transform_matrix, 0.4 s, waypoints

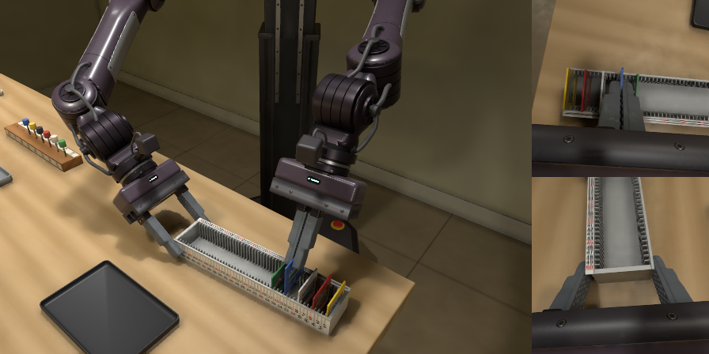R 585 -117 19, 36 67 -65, 88 -47 0, 62. L 676 54 81, 46 -24 -86, -46 -89 0, 1. Camera 1089 56 490, -82 -8 -56, -10 99 0
right matrix: 0.305 0.883 0.357 0.585 0.570 -0.470 0.674 -0.117 0.763 -0.002 -0.646 0.019; gripper: 0.062
left matrix: 0.762 -0.458 0.457 0.676 -0.392 -0.889 -0.238 0.054 0.515 0.003 -0.857 0.081; gripper: 0.001

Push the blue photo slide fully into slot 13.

right matrix: 0.300 0.886 0.353 0.585 0.567 -0.463 0.681 -0.117 0.767 -0.003 -0.642 0.019; gripper: 0.052
left matrix: 0.765 -0.460 0.451 0.676 -0.398 -0.888 -0.231 0.054 0.506 -0.002 -0.862 0.076; gripper: 0.000
